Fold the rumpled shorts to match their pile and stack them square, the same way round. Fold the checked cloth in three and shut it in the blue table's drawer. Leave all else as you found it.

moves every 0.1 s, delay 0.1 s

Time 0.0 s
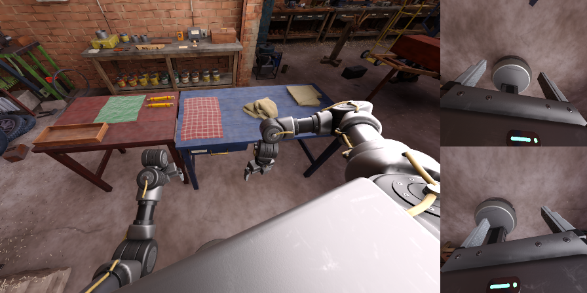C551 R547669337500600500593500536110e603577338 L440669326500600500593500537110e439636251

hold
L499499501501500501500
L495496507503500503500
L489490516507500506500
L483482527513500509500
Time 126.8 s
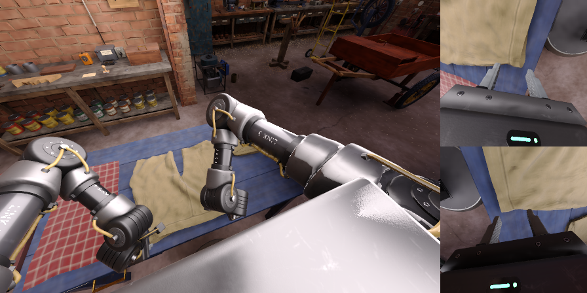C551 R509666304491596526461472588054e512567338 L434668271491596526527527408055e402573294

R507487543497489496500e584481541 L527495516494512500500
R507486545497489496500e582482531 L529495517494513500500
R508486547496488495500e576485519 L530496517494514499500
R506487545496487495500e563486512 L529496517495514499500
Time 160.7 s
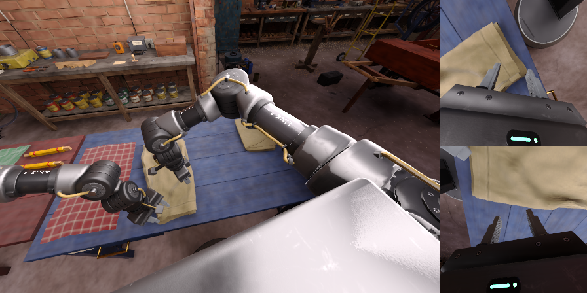C551 R464649320503600506445496584052e510554338 L442658289522597505461513409058e372563276

R507508477497511506500e507504504 L492501501497482502500
R506510476496510506503e508510504 L492502501496482502500
R506512477496510505500 L492503500496483502500
R507512478496511505500 L493502501496483501500
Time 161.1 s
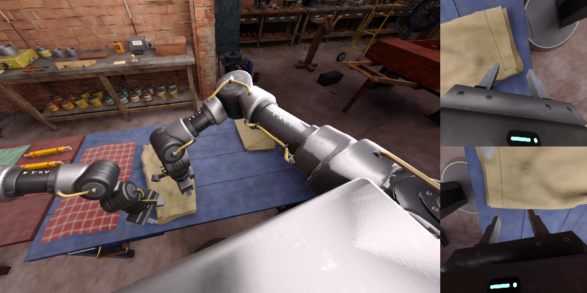C551 R466654310496600502459497591057e513559340 L438660290518598505486507401058e372564276

R507512479497511506500 L492502501496482501500
R506513479497511506503 L492502501496482502503
R506513481497510505500 L493502500497484502500
R506511484497509504500 L494502500497486502500
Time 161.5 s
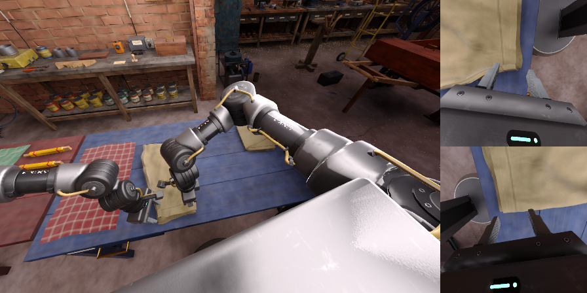C551 R469660302488599499474498597060e517567341 L435661290515599504510502401061e371564275

R505509488498507504500 L495502500497489501500
R503507491498505503500 L497501500498492501500e500497502
L498501500
R501501498 L499500500500499500500
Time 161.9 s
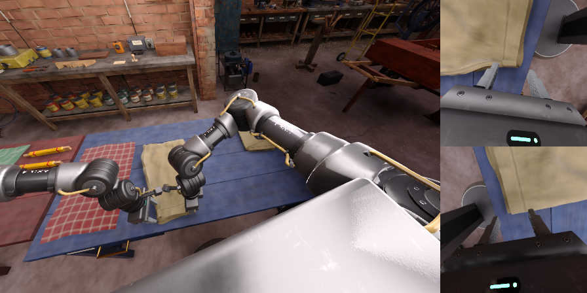C551 R470661299485599498480499598060e520571341 L434661290514599503520500402061e372563275

hold
hold
R499502500501500500500 L503502500
R498505500502500500500 L505505500501500501500
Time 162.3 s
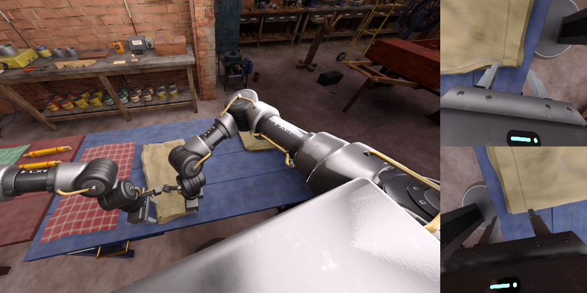C551 R470662299485599498480499598060e520571341 L435662290514599503520500402061e372564275

R497509499502500500500 L507509500502500501500
R497511499503500500500 L507511500503500502503
R496514499504500499500 L508514500503500502500
R496515500504500499503 L508515500503500502504
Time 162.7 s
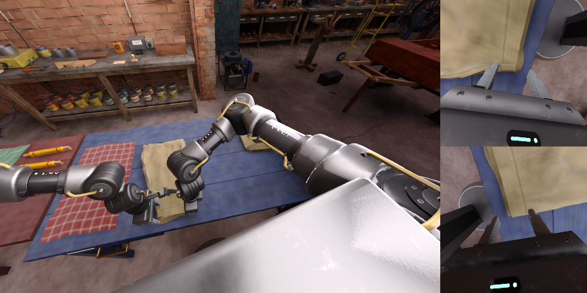C551 R468666298485599502480495598060e516574338 L437666290512599507520504402064e375568277

R497516499504500500500 L506517500503500502500
R499516500504500500500 L503516500504500502500
R499517500 L501517500
R499517501e499509496 L501516500
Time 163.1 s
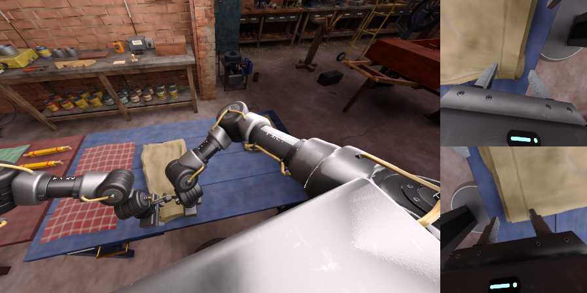C551 R467674298486599507480490597063e514579335 L439674290509599511520509402066e377575278

R500516500 L500516500
R500514500 L500514500
R501511500 L500511500
R500508500 L500508499
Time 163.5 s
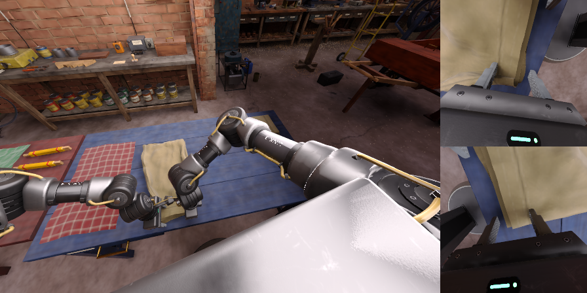C551 R468679298486599507480490597063e514583334 L439679290510599511520509402066e378579276

R500504500 L500505500
R500502500
hold
hold
hold
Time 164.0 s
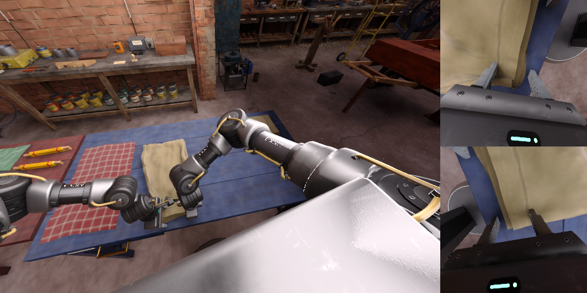C551 R467680298486599506480491597063e514583334 L439680290509599511520509402066e378580276

R500503500501500500493 L500501500500500500493
hold
hold
hold
hold
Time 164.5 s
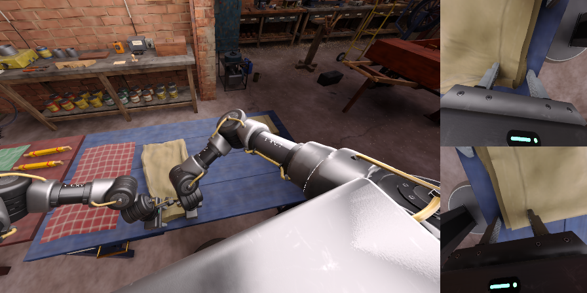C551 R467680298486599506479491597057e514584334 L439680290509599511520509402059e378580276

hold
R499503503501500501492 L500500500500500500492
Le501498502
hold
hold
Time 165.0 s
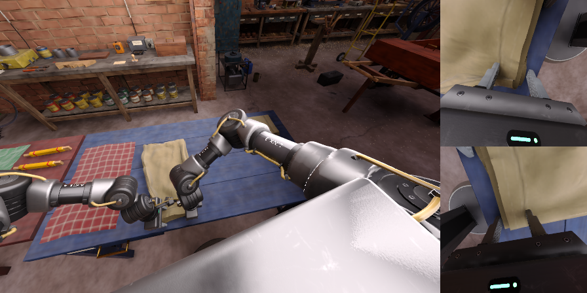C551 R467680298486599506479491597051e514584334 L439680290509599511520509402051e378580277

L500501501
R499502503502501500500
hold
R499502503501500500490 L500500500500500500492
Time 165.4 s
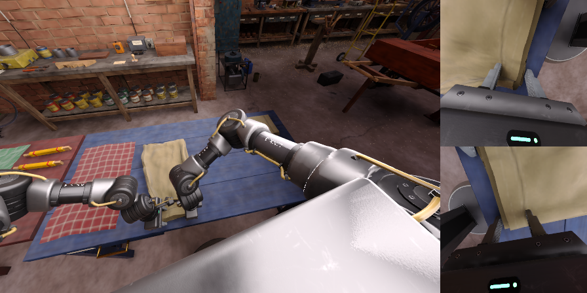C551 R467680298486599506480491597050e514584334 L439680290509599511520509402051e378580277

R499502503501500501490
R500502503501500501490
hold
R500502501
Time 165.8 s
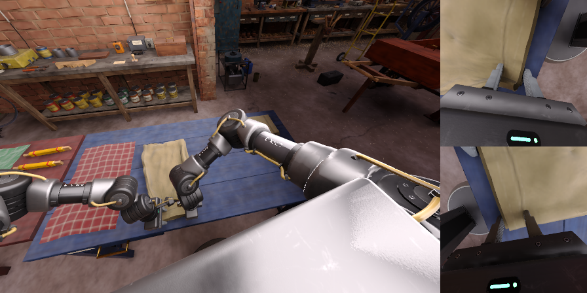C551 R467680298486599507479490597041e514584334 L439680290509599511520509402043e378580277

R500502501500501500493 L500501501500500500493
hold
R500502500500500500500 L500501500
hold
